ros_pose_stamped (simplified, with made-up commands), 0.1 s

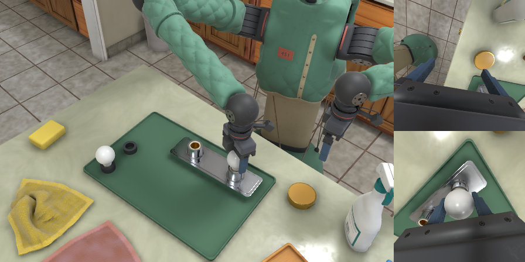R 778 -37 96, 0 0 -100, 67 74 0, 58. L 656 209 154, 0 0 -100, 97 -25 0, 110. Camera 1535 154 1004, -65 -27 -71, -39 92 0
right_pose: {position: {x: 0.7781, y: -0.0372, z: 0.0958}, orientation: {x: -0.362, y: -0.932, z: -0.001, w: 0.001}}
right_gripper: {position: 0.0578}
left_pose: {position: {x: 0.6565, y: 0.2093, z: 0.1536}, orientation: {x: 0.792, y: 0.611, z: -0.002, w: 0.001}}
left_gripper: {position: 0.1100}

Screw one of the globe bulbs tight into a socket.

right_pose: {position: {x: 0.7773, y: -0.0370, z: 0.0884}, orientation: {x: -0.511, y: -0.860, z: -0.001, w: 0.001}}
right_gripper: {position: 0.0398}
left_pose: {position: {x: 0.6570, y: 0.2093, z: 0.1533}, orientation: {x: 0.792, y: 0.611, z: -0.002, w: 0.001}}
